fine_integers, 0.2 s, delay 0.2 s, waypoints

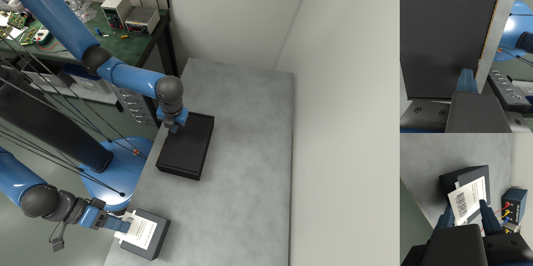R 500 -259 99, 71 1 -70, 70 1 71, 50. L 530 101 122, -11 -1 -99, -99 -8 11, 0. Base. Camera 759 -194 733, -19 44 -88, 94 33 -4
49962,-25877,9857,17478,17665,7385,5009,52991,10100,12163,22425,-20768,-1127,0,0,0,0

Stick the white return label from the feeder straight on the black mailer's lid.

50340,-25895,10063,17498,17470,7516,0,53008,10106,12121,22426,-20771,-1116,130,-6,-3,6
